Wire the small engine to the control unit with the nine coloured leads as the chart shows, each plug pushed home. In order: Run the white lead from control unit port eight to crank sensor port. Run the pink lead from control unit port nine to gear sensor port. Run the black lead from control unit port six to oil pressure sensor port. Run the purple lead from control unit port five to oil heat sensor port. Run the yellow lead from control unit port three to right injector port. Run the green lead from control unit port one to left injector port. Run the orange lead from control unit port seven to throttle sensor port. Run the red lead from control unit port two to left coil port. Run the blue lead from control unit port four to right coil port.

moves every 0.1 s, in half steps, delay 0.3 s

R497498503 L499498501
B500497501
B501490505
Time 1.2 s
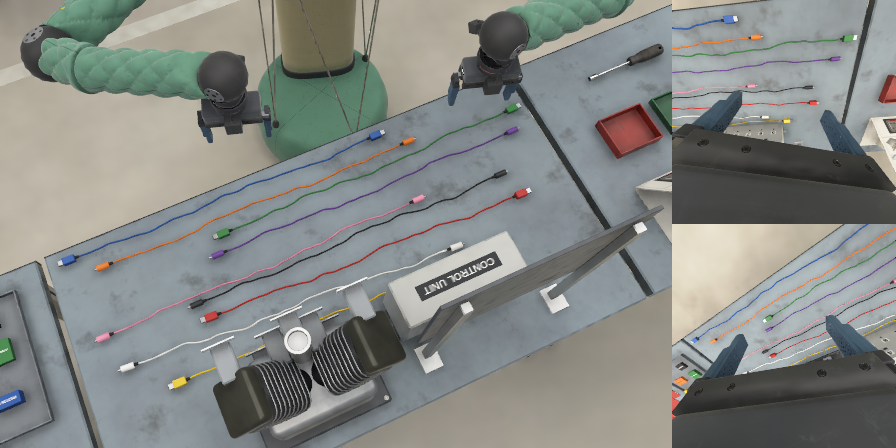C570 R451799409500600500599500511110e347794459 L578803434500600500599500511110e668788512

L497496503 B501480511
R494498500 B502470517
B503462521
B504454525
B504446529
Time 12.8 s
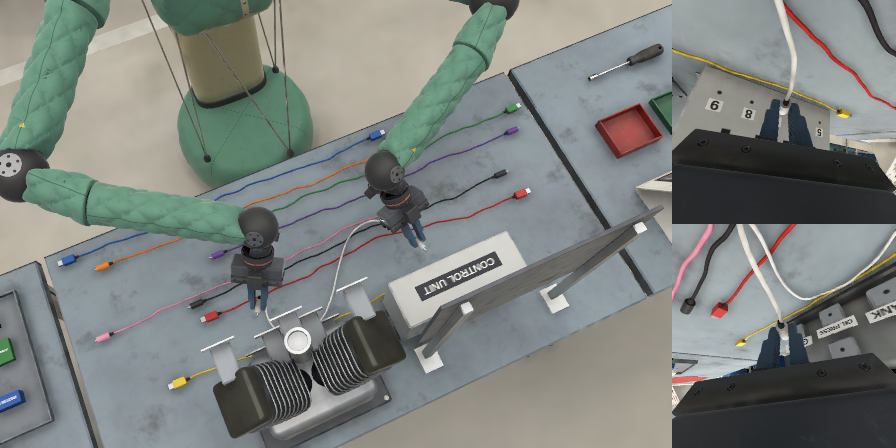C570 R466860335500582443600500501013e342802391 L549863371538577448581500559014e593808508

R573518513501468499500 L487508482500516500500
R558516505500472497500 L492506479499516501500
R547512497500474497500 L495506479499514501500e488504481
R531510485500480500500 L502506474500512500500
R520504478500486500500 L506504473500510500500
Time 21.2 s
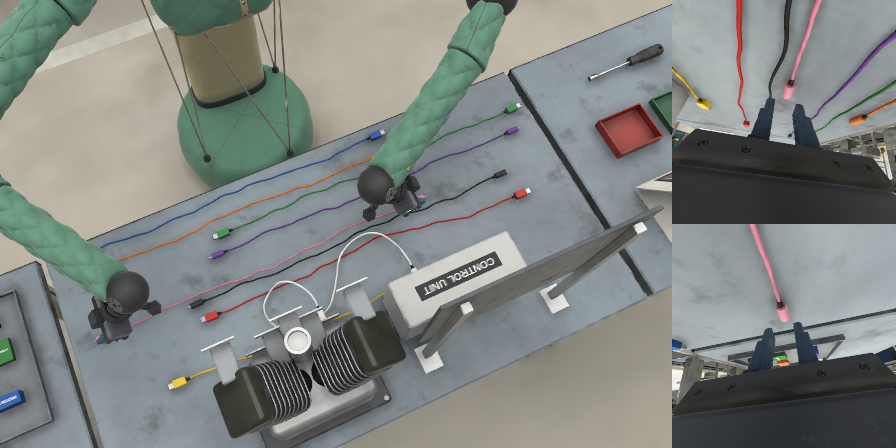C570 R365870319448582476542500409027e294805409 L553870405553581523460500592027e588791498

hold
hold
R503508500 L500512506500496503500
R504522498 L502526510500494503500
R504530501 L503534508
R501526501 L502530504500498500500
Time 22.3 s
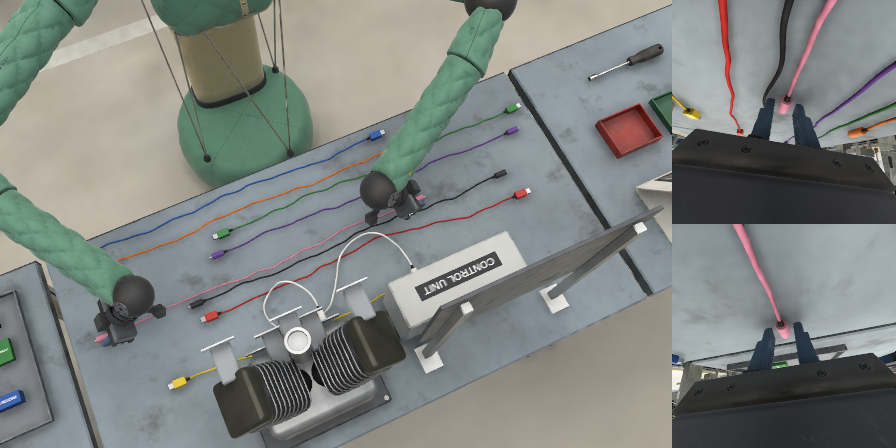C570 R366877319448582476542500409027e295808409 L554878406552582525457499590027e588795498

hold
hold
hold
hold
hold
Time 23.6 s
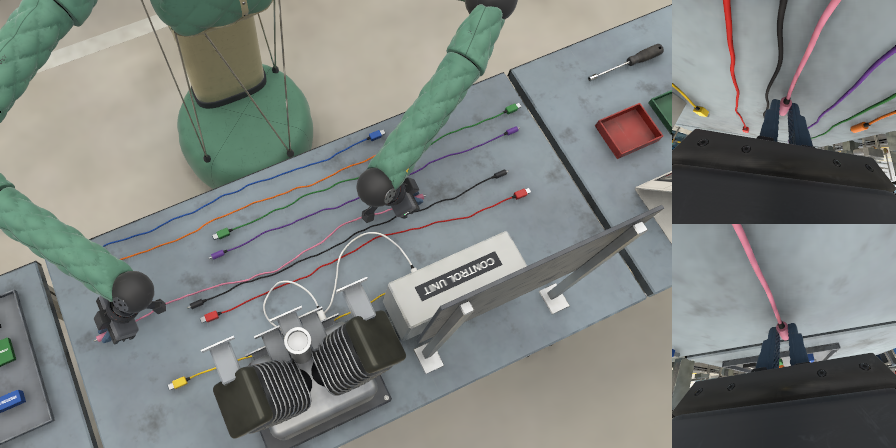C570 R369872319450582471550500414013e294804409 L553873405554582519466500594013e588791498

R574460509500462500500 L479466464500540500500
R582464511500460500500 L477472463499540501500
R588470511499460499500 L477476460499540501500
R594474511499460499500e540492477 L477480457500540500500e485490481
R597478511500458500500 L474484454500542500500e484488479
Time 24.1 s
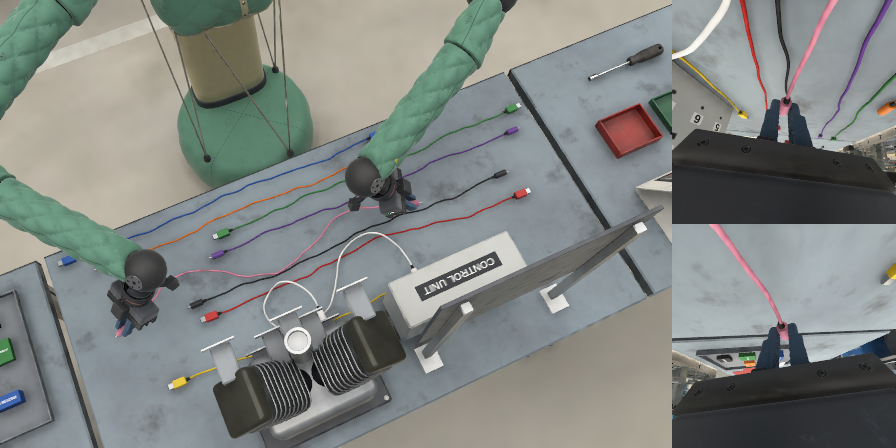C570 R387862321464582456578501437013e297802407 L547864395558582499503500600013e586785496

R597484511500458500500 L473490453499542501500e484492479
R601492512501458499500 L474494451499540501500
R599494508500460500500 L477496451499540501500
R599500508500460500500 L476502450500542500500
R595506507499460499500 L477506451500540500500
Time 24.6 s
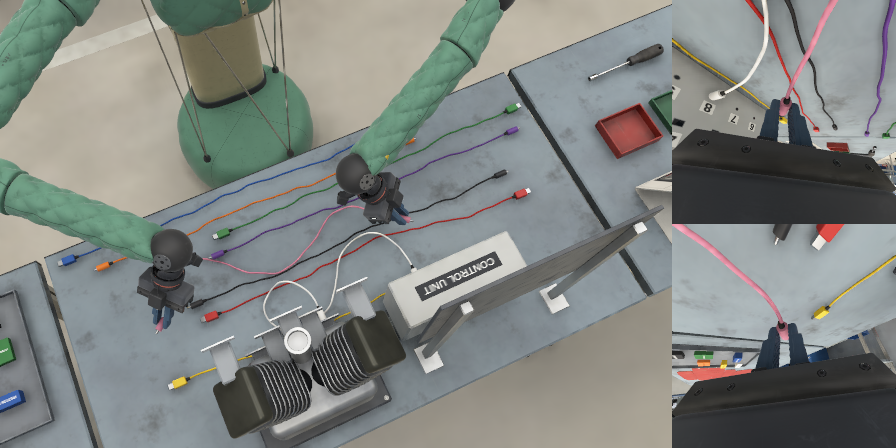C570 R409858323480582446594500466013e305800403 L541861384554582480535500594013e584781494

R594510505500460497500 L477508451497540500500e485514478
R588514503499458499500 L481510453497540500500e490514485
R584514501500458500500 L484512455499542501500e490516485
R573520497500460500500 L489516457500540500500e490524485
R568514492500464500500 L491512456499538501500e490520485
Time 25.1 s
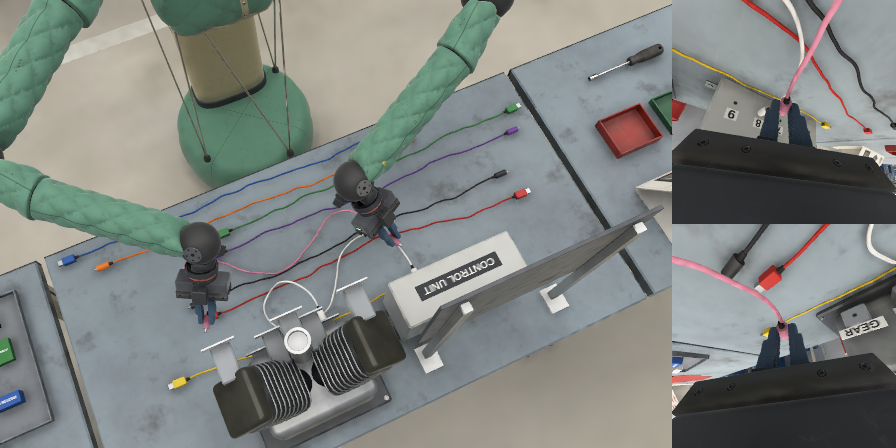C570 R434860324501582443600500501013e316801398 L535863371544582463565500576013e582782491

R556516490500468500500 L494514459499536501500
R546512486500472497500 L499510463499532501500
R533508479500478497500 L506508467500522500500
R520504478500484500500 L509504473500514500500
R511498483 L507500484500508500500
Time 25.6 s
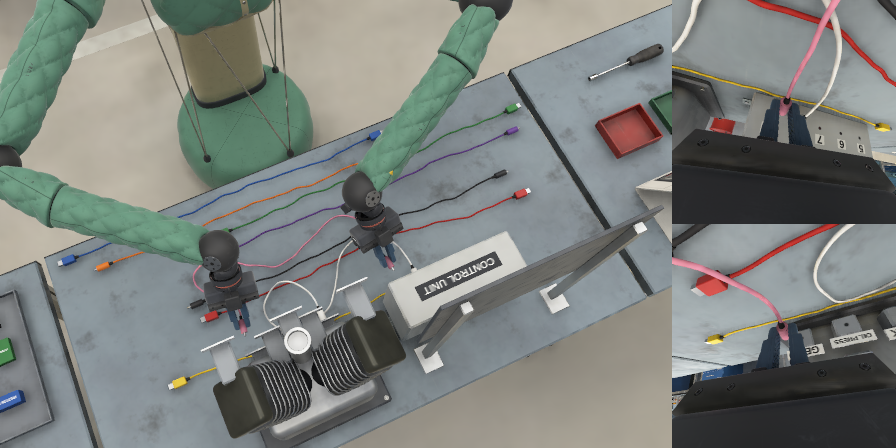C570 R451865322518582446595500533013e323803396 L533867359528582450587500550013e581785490

R505496494 L504498493
R503496500499500499500
hold
R500496503
hold
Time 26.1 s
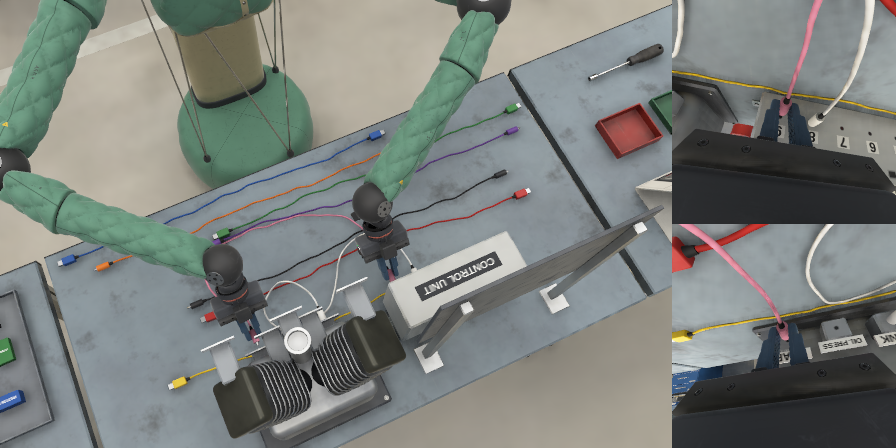C570 R455867317524582448591500541013e326804395 L534869353524582448591500541013e581786489

L501498501
R503498497 L503496497
R505498491 L505496491
R505498488 L507496490
R505496488 L508498488
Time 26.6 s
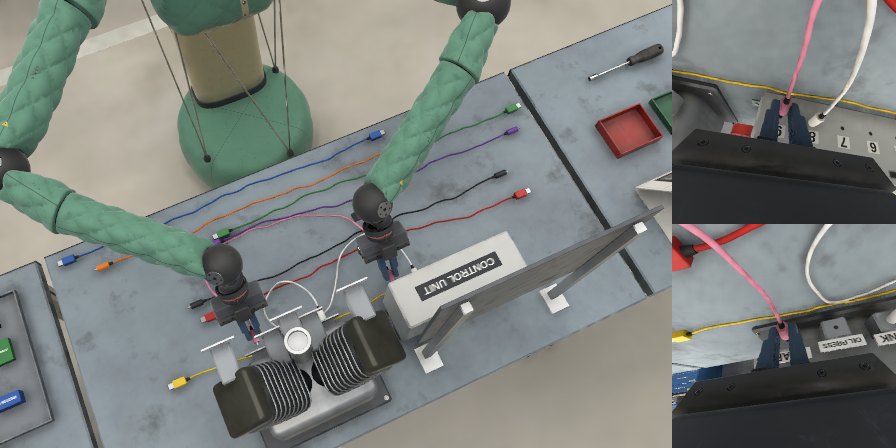C570 R455867317524582448591500541013e326804395 L534868353524582448591500541013e580786488

R505496488 L508496488e485506484
R508494488 L508496488
R509496487 L508496488
R508496486 L508496486497500500500
R509496484 L508496486
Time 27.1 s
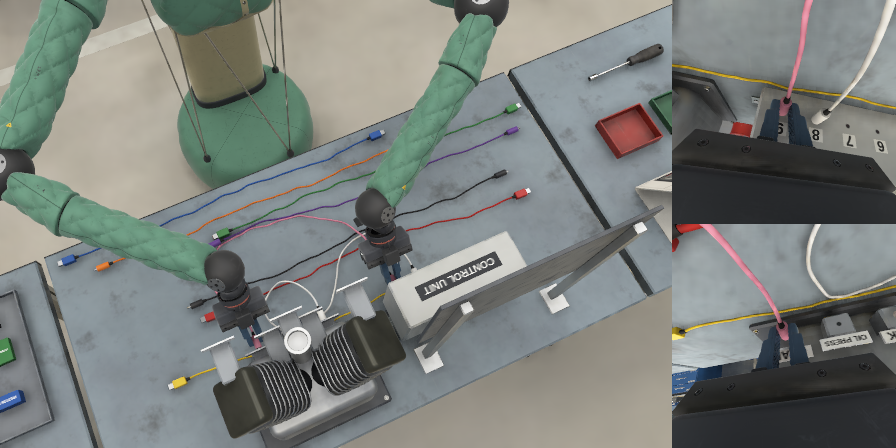C570 R457867314524582449591500542013e328804394 L536868350524583449591500541013e579786487

R508496486 L508496486
R507496490497500500500
hold
hold
R504496496 L503496494
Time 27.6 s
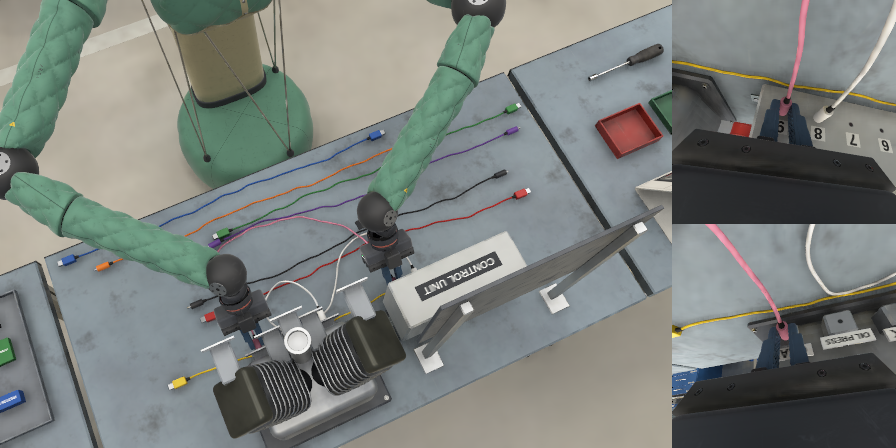C570 R457867313523583450591500541013e331804394 L536868348523583449591500541013e578787485

R501496501 L500496500
R500496503 L500496503
R500496506 L499496504
hold
hold
R502496504500500500515 L500496503499500501515
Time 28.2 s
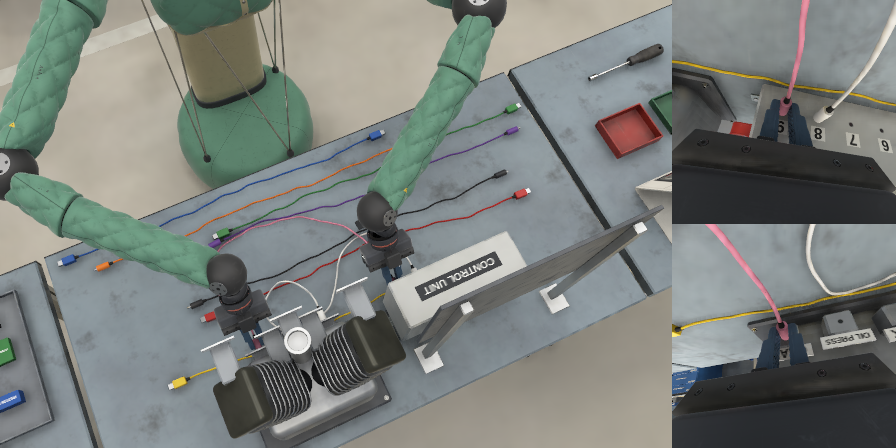C570 R457867313523583449591500541013e330804394 L536868348524582448591500541013e579787486

R502496504500500500509 L500496503499500501509
hold
hold
hold
L502498504
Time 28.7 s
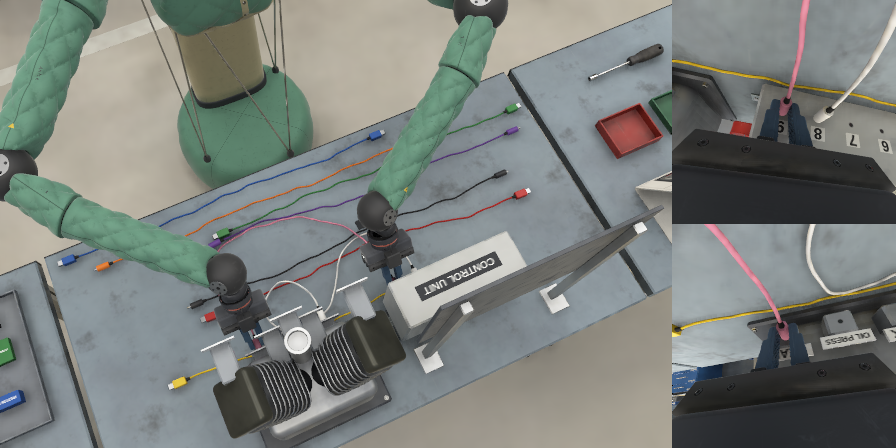C570 R457867313524582448591500541025e329804394 L536868348523582448591500541027e579787486

R499488507 L499492510
R495476514 L496478516
R489468520500506500505 L499468524500494500505e497490497
R487468523500516500500 L510466534500482500500
R484472523500526500500 L523468543500472500500
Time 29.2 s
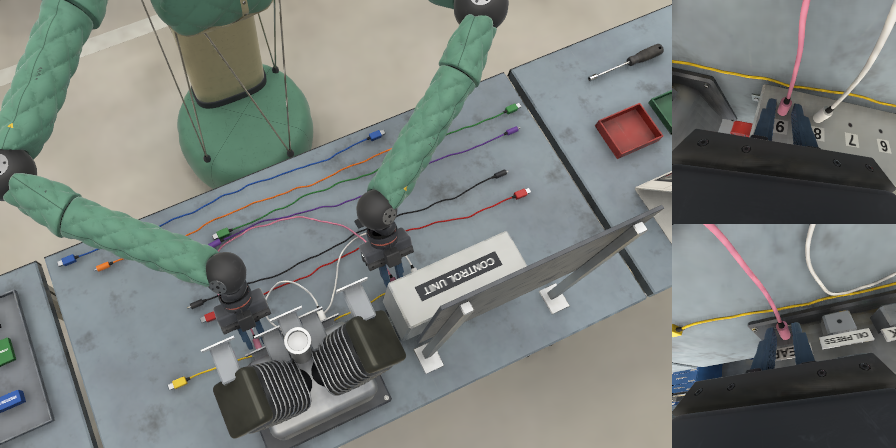C570 R456864314523582448591500541022e328803394 L536866350523582448591501541022e580786488

R480476522500536500500 L536474550500464500500
R477480522500540500500e524492492 L546480556501460499500e507494510
R477484522499540501500 L553484560501460499500e509496511
R474486522499540501500 L560486564500458500500e513498518
R473492524501542501500 L568492571500458500500e519506526
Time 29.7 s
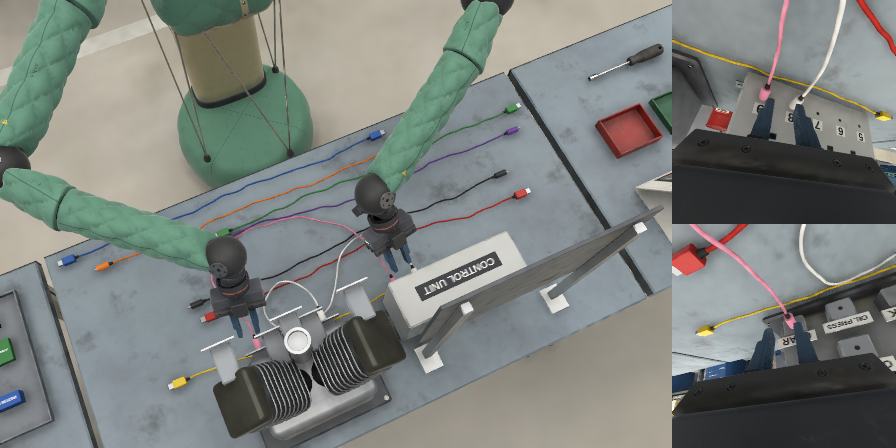C570 R452859319511582444598499518027e327801394 L542860360536582455578500562027e583781492

R471494525501542501500 L573494574500458500500e522506532
R471496525500542500500 L576496577500460500500e522508532
R470500524499540501500 L578500578500460500500e521512530
R468504522499540501500 L580504578503460500500e521510533
R467504521500540500500 L582504576503458500500e519512532
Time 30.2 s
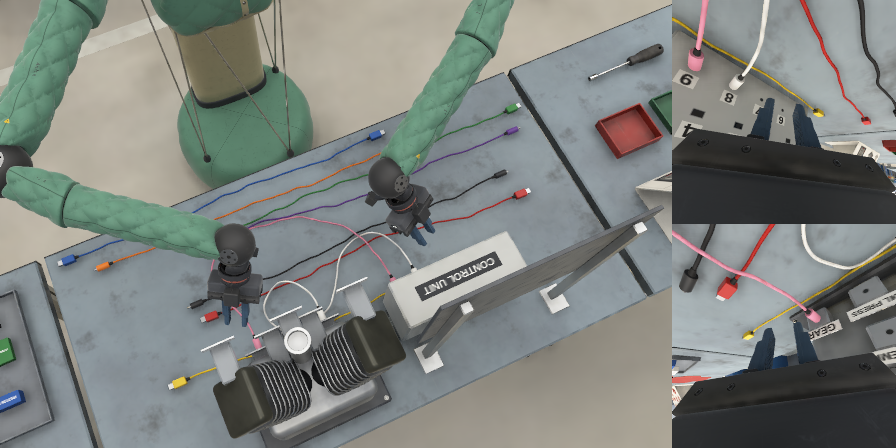C570 R444858324490582444598500481027e329800394 L559859378549582470551501586027e590780503

R465506522501540501500 L579506577500458500500e518514531
R463508523501540501500 L578508575500460500500e520518535
R464512524500542500500 L580510575501460499500e518518533
R465512522500540500500 L573510571501460499500e514516526
R465514522500542500500 L572514570500458500500e511518521
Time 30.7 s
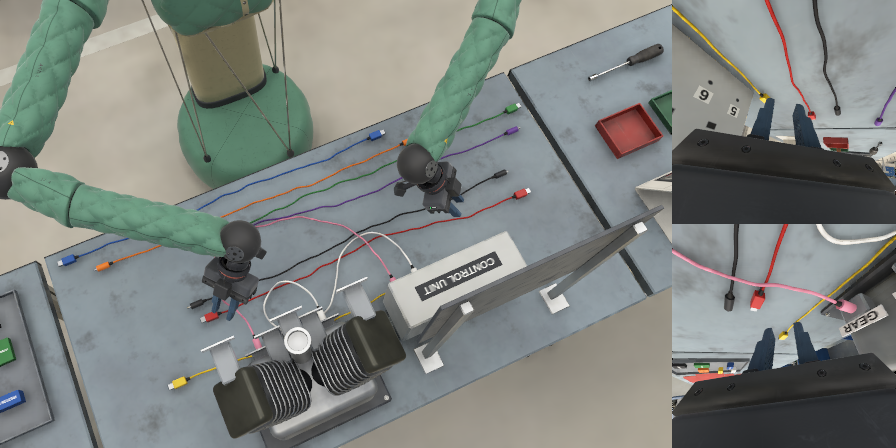C570 R436860330470582451586500448027e331802393 L580861398556582490516501599027e597781516

R465516522501540501500 L564514563500458500500
R467516521500540503500e521500495 L560514559500458500500
R468516519499538501500e520478494 L551514553501462499500
R467514518500536500500e517474494 L546516548501466499500
R468518519500528500500e513478495 L535516538500472500500
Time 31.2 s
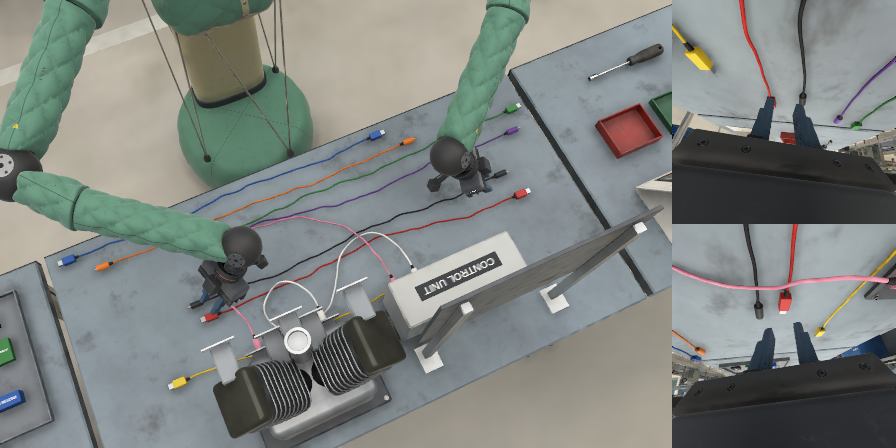C570 R427865335455582465562501421027e332805393 L598865414556582511480500598027e602784526

R471518517500520500500e508476497 L528516529500480500500
R478514512500512500500e511484497 L515512519500488500500
R486506506 L507506510
R492502503
hold
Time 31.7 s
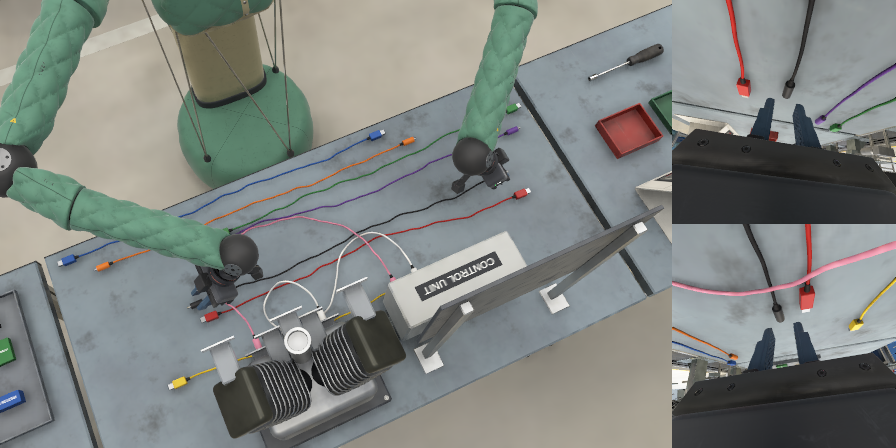C570 R420869339448582476542500409027e331797393 L607870423552582524458500591027e603787530

hold
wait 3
L496496502
R496500502 L494496500
R494500500 L494496500
hold
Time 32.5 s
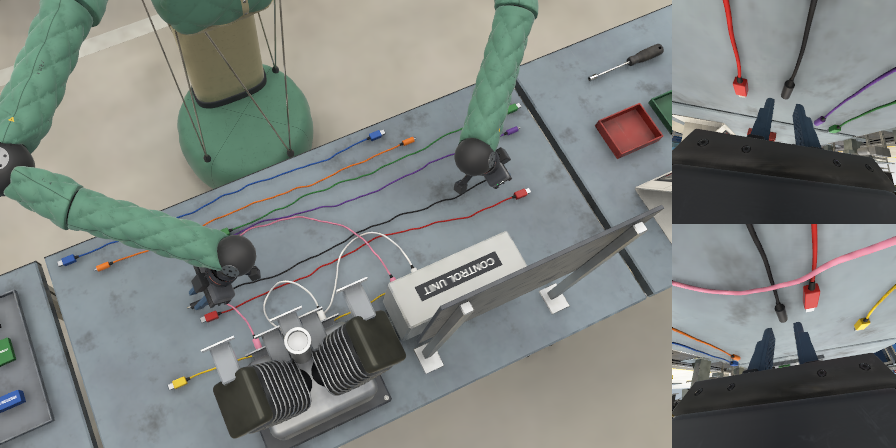C570 R419870339448582476542500409027e331797393 L608870423552582524458500591027e603787530

hold
hold
R496510502501502499500 L502508504
R494524500501506499500 L503520506
R494534500 L503530506
R499530501 L500530503
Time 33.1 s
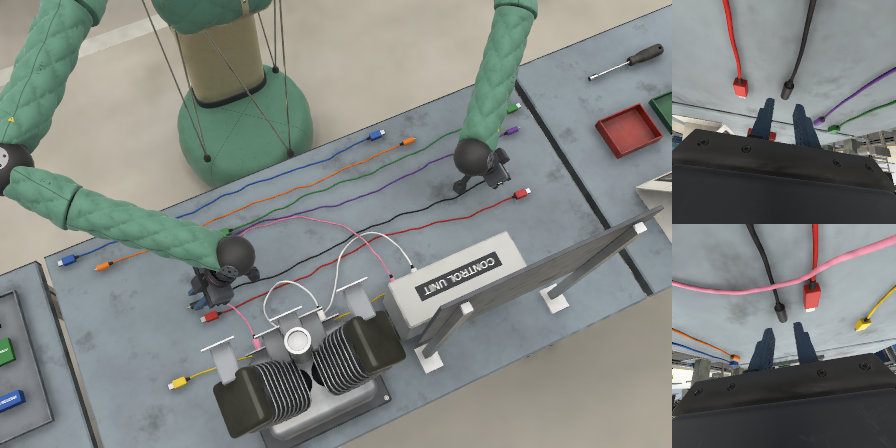C570 R419870339448582476542500409027e330797393 L607870423552582524458500591027e603787530

R499520501 L497520503
R499508501 L496506502
hold
R497498503499500499473 L497496500500500500473
L499496501
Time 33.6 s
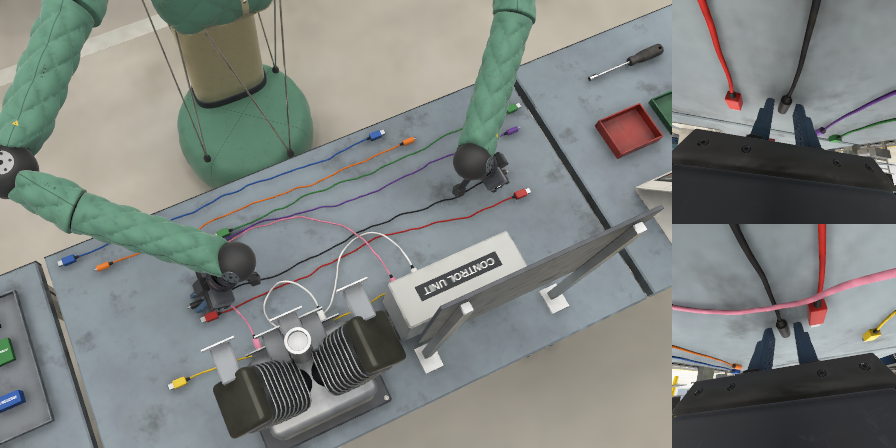C570 R419877338447582478540501408027e331801393 L608878424552582524458500591027e603790529

hold
hold
hold
hold
R501484501500494500500 L493482499501506499500
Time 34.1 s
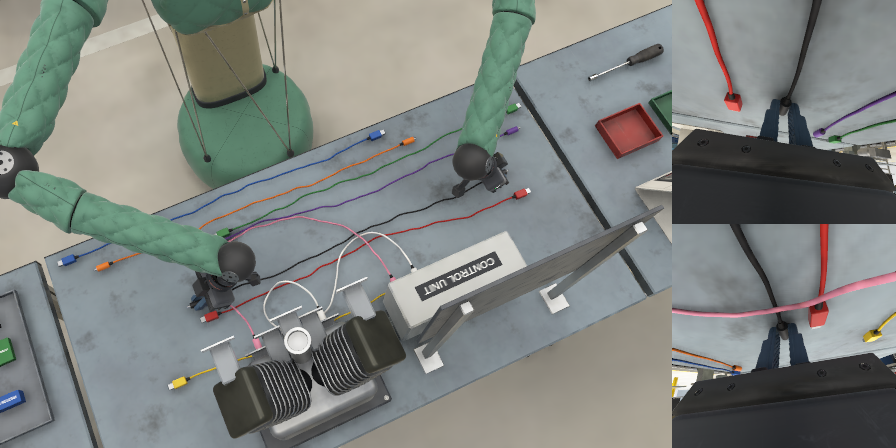C570 R419878339448582477540500408013e331801393 L608878424552582524458500591013e603790529

R506470503500488500500 L490468496501512499500
R513462504500482500500 L484460491499518499500
R519462504500476500500 L481460485499524501500
R527462500500468500500 L475460480500530500500
R532464497500464500500 L472462474500534500500e494484486
R540468499500460500500e518482495 L465464467500538500500e492482482
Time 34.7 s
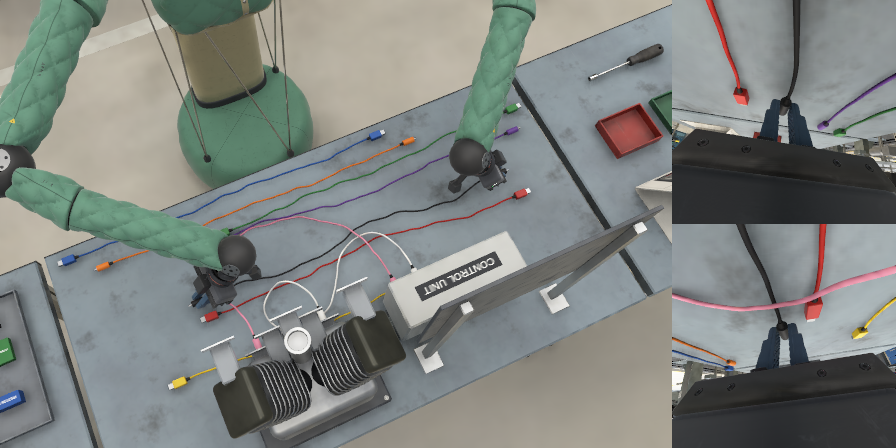C570 R421871339451582471551500414013e330797393 L605871422555582517470500595013e604788531

R542468499499460499500 L463464463500540500500e492484482
R545470498499460499500 L459468462500540500500
R547476497500458500500 L456474459500540500500
R549480497501458499500 L455478455500540500500
R552484497501460499500 L454482452500540500500e489496471
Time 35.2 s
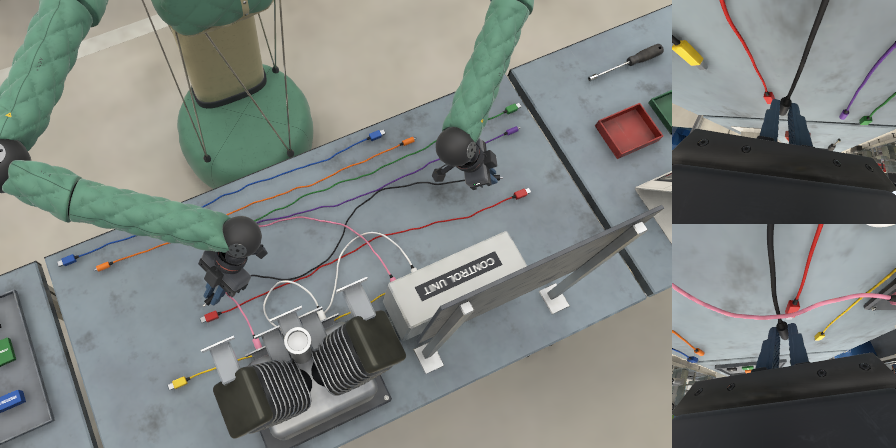C570 R432864338463582456577500436013e331791393 L597863413557582499503500600013e603782531

R555490497499460499500 L452488452499542501500e489498471
R556492495499460499500 L453492451499542501500e489500471
R555498494499460499500 L456500453500540500500e488506466
R556500492501458499500 L456502451500540500500e488510466
R554506493501458499500 L454506449500542500500e488512466
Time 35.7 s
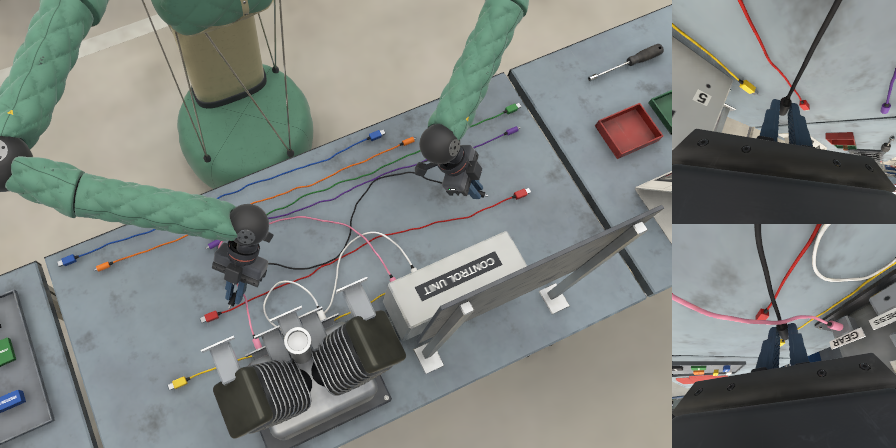C570 R447861337483582445596500470013e334789392 L585860399552582477541500591013e602780527

R551506490499460499500 L459508450499540501500e486510465
R551510490499460499500 L463510452499540501500
R549512488500460500500 L467514453499540501500
R545512487501460499500 L472516454500540500500
R541512486500460497500 L476516456500538500500
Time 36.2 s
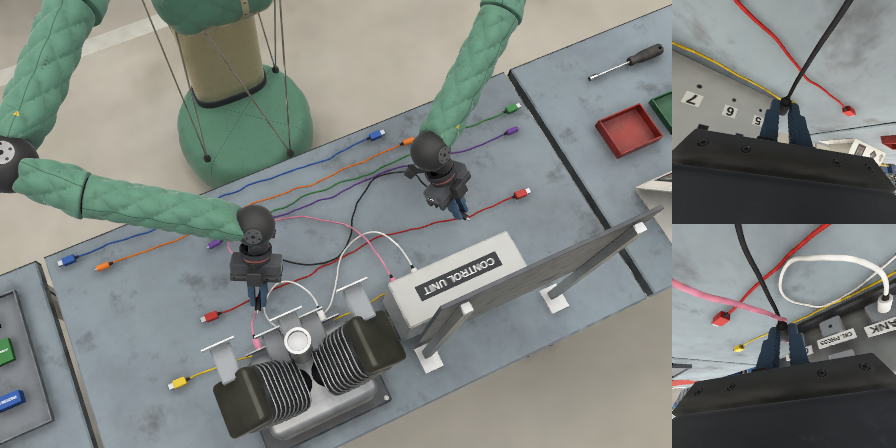C570 R461863334504582443600500507013e338790392 L575863386540583460571500571013e600781522

R536512482499464499500 L482514458500534500500e486514468
R529512478499470499500 L489512462499530501500e488512472
R520508475500478500500 L499506466499522501500
R513504477500486500500 L506506473500514500500
R509500484500492500500 L506500481
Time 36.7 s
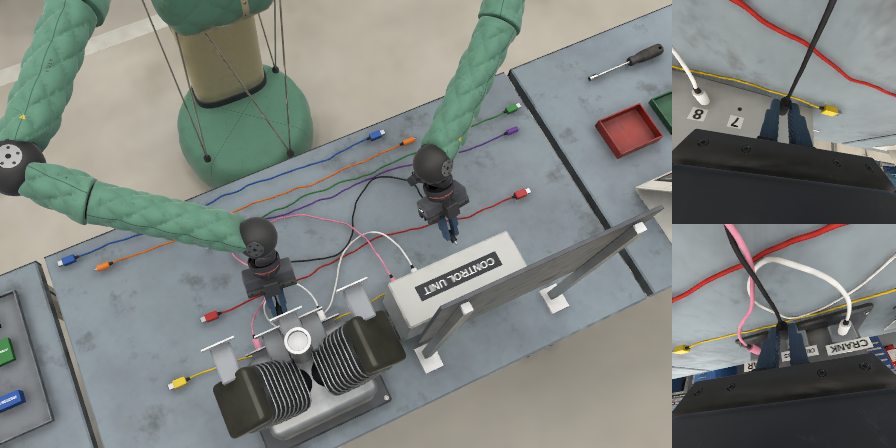C570 R471867329521582447593500537013e340792391 L571867375526583450589500546013e598783517

R504498493
L500496500
R499496501
L499496501
hold
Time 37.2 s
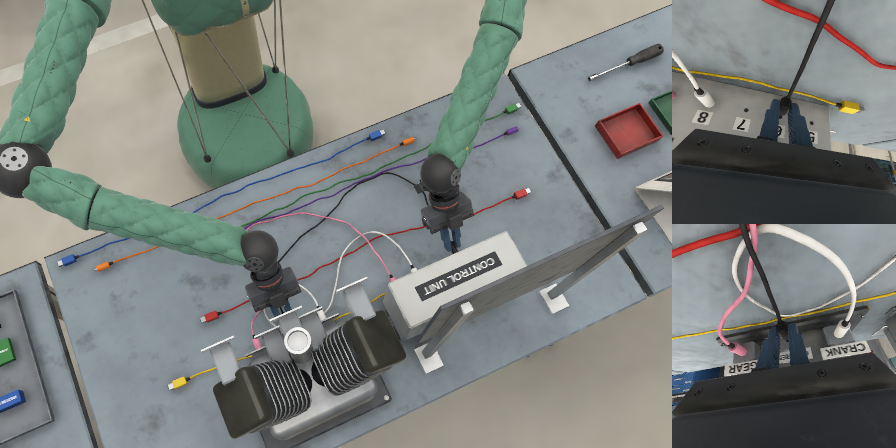C570 R473868326524582448591500542013e342792391 L572868371524583449591500542013e597785515

hold
hold
R501496496 L501496496500502500500
R504498490 L504496490
R505498488 L507496487
R504498487 L504498487499500499500
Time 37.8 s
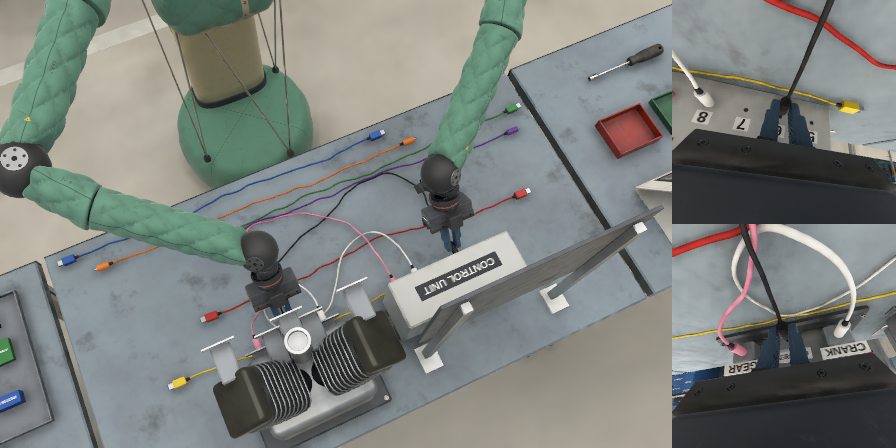C570 R473868325524582448591500541013e342793391 L572868371524583449591500542013e597785515

R504496487 L504496487
R504496487 L504496487
R505496486 L505494486
R505496483 L505496486
R505498483 L507496484e485502472
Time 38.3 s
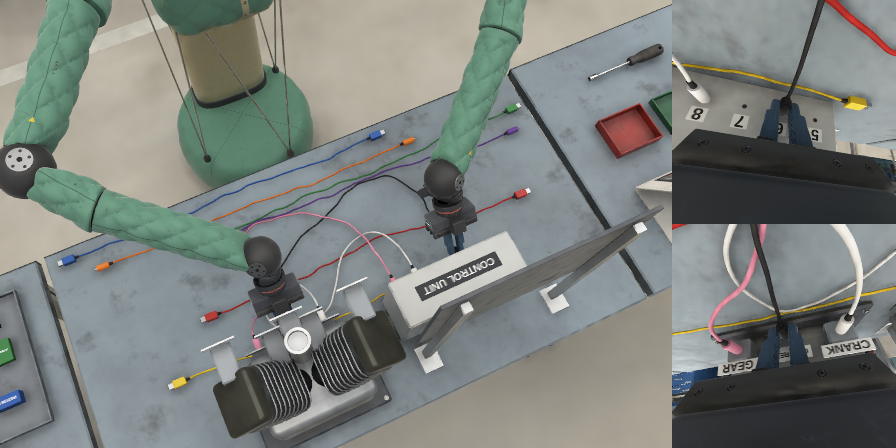C570 R475868322523583449591500541013e345793390 L574868367523583449591500541013e596785513

R505498486 L505498486e486506474
R504496487 L504496490
L504496490
hold
hold
